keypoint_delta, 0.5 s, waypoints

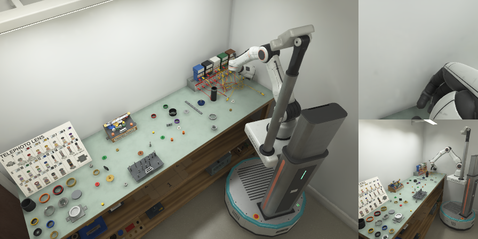R 483 1224 1686, 1 83 56, 100 1 -3, 6, tips 24 47 155, 25 87 157, 9 61 105, -14 58 93, -30 55 85. Base. Camera 2110, -5 72 69, 100 7 0

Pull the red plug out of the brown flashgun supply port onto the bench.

R495424541457524426445528443t500500500i500499500m500500500r500500499l501500500 B500500500
